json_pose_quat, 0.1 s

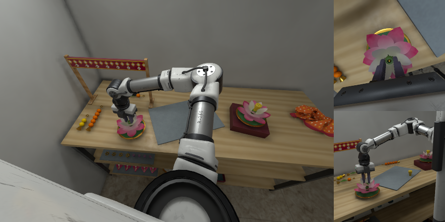R 578 349 85, 0 0 -100, 6 -100 0, 22. Base. Camera 244 23 661, 61 19 -77, 30 -95 0
{"arm": {"position": [0.578, 0.349, 0.085], "rotation": [0.002, 1.000, 0.030, 0.001], "gripper": 0.022}, "base": [0.000, 0.000, 0.000]}

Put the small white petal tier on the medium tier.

{"arm": {"position": [0.578, 0.349, 0.080], "gripper": 0.000}}
